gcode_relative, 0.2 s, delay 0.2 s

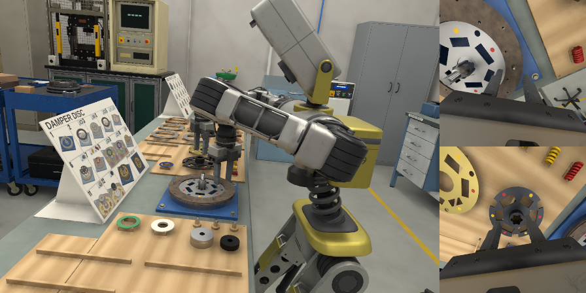R 340 -365 69, 0 0 -100, -57 82 0, 50. L 256 -151 40, 0 0 -100, -76 -65 0, 43. Base. Camera 326 813 457, -5 -95 -30, -100 3 8

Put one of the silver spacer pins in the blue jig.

T2 G91 G1 X0.0 Y0.0 Z15.9
